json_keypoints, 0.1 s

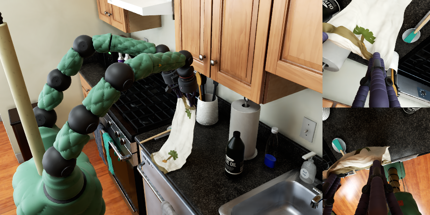R 672 -78 361, 21 8 -97, 19 -98 -4, 2. L 672 30 361, 31 -9 -95, -74 60 -30, 4. Camera -7 -1103 1027, 39 78 -49, 88 -48 -5
{"right": {"points": [646.6, -87.9, 477.6, 670.0, -67.1, 361.2, 674.3, -89.2, 360.4]}, "left": {"points": [634.6, 41.3, 474.2, 663.4, 37.4, 357.1, 680.8, 23.2, 364.3]}}

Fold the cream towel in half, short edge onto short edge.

{"right": {"points": [686.4, -89.2, 426.8, 716.1, -68.8, 311.9, 720.0, -88.4, 311.2]}, "left": {"points": [673.7, 40.8, 422.5, 710.5, 35.5, 308.0, 725.0, 23.7, 315.0]}}
